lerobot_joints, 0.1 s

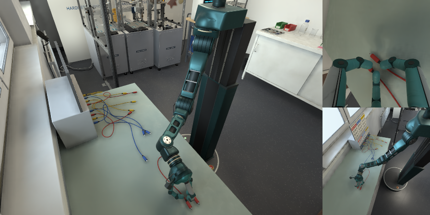R joints -35 36 55 72 -57 102, 487 473 26, 0 59 -81, 0 -81 -59, 20, tips 0 -18 136, 16 9 136, -16 9 137. Torso joints 679. Base. Camera 753 685 792, -40 -65 -64, -86 50 2
{"j1.pos": -34.6, "j2.pos": 36.4, "j3.pos": 55.3, "j4.pos": 71.9, "j5.pos": -56.9, "j6.pos": 101.6, "grip.pos": 13, "thumb_x.pos": 0.0, "thumb_y.pos": -18.3, "thumb_z.pos": 136.4, "index_x.pos": 15.6, "index_y.pos": 9.0, "index_z.pos": 136.1, "middle_x.pos": -15.8, "middle_y.pos": 9.1, "middle_z.pos": 136.7, "t1.pos": 678.9, "forward.pos": 0.0, "left.pos": 0.0, "turn_left.pos": 0.0}

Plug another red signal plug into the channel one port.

{"j1.pos": -34.9, "j2.pos": 39.3, "j3.pos": 46.6, "j4.pos": 75.5, "j5.pos": -55.0, "j6.pos": 95.0, "grip.pos": 13, "thumb_x.pos": 0.0, "thumb_y.pos": -18.4, "thumb_z.pos": 137.1, "index_x.pos": 15.5, "index_y.pos": 9.5, "index_z.pos": 136.4, "middle_x.pos": -15.7, "middle_y.pos": 9.2, "middle_z.pos": 136.7, "t1.pos": 678.9, "forward.pos": 0.0, "left.pos": 0.0, "turn_left.pos": 0.0}
